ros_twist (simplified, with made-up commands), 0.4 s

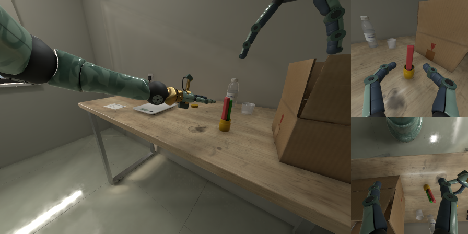R 354 48 1065, 0 0 -100, 0 100 0, 83, tips 0 -50 96, 0 49 97. L 482 197 946, 79 -59 -17, -60 -80 0, 40, tips 0 26 96, 0 -25 97. Camera 109 57 1039, 75 55 -37, 59 -80 0

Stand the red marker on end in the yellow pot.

right_twist: {linear: {x: 0.000, y: 0.000, z: 0.000}, angular: {x: 0.00, y: 0.00, z: 0.00}}
right_gripper: {position: 0.083}
right_thumb: {thumb_x: 0.000, thumb_y: 0.000, thumb_z: 0.000}
right_index: {index_x: 0.000, index_y: 0.000, index_z: 0.000}
left_twist: {linear: {x: -0.033, y: 0.025, z: 0.037}, angular: {x: 0.00, y: 0.00, z: 0.00}}
left_gripper: {position: 0.040}
left_thumb: {thumb_x: 0.000, thumb_y: 0.000, thumb_z: 0.000}
left_index: {index_x: 0.000, index_y: 0.000, index_z: 0.000}
